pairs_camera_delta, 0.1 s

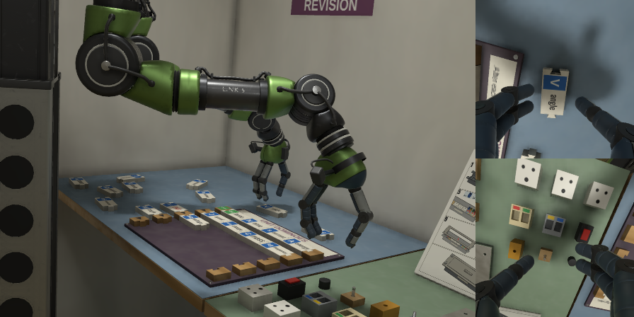R 165 130 1010, -8 98 20, -82 -18 54, 52, tips 0 -35 146, 12 34 147, -12 34 147. L 91 94 1590, -7 98 20, 70 -9 71, 51, tips 0 35 145, 12 -34 147, -12 -34 146. Base. Camera 449, 7 -98 -20

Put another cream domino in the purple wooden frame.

R: position x=+0 y=+0 z=+0 grip=+1 thumb thumb_x=+0 thumb_y=+0 thumb_z=+0 index index_x=+0 index_y=+0 index_z=+0 middle middle_x=+0 middle_y=+1 middle_z=+0 | L: position x=+0 y=+6 z=+1 rotation rx=+0.0 ry=-0.1 rz=+0.0 thumb thumb_x=+0 thumb_y=+0 thumb_z=+0 index index_x=+0 index_y=+1 index_z=+0 middle middle_x=+0 middle_y=+0 middle_z=+0 | base forward=+0 left=+0 turn_left=+0.0
